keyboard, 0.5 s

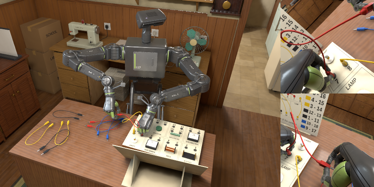R -122 918 1049, 39 92 1, -28 13 -95, 1, tips 18 35 106, 19 57 107, 6 45 62, -10 43 56, -22 42 51. L 23 983 985, -3 100 6, 58 -3 82, 0, tips 16 -37 123, 16 -58 124, 7 -45 63, -10 -43 56, -22 -42 51. Base. Camera 1827, 1 58 82, 100 -1 0

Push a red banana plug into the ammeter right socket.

R> x1 L> d1 f14 w1 index 1 1 0
